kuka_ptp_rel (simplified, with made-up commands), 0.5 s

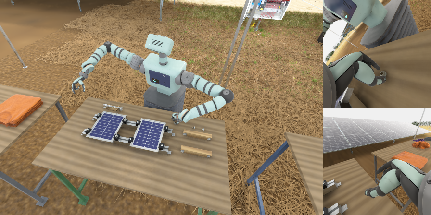R joints 121 119 -119 111 -112 32 -101, 517 -471 191, 49 50 -71, 71 -70 -1, 35, tips 13 7 105, 13 71 105, 5 36 62. L joints 65 93 -74 129 -72 66 76, 303 240 21, -2 -4 -100, 47 88 -5, 13, tips 13 -21 104, 13 -57 105, 5 -37 62. Torso joints 204. Base. Camera 1089 499 966, -65 -31 -70, -46 89 3

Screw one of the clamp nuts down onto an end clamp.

R: GRIP(34.8)
L: PTP_REL {A1 -0.70, A2 -0.75, A3 -0.39, A4 -0.56, A5 -0.23, A6 -0.77, A7 -0.05}
L: GRIP(14.4)
L: SET_index({index_x 0.0, index_y 1.6, index_z 0.8})
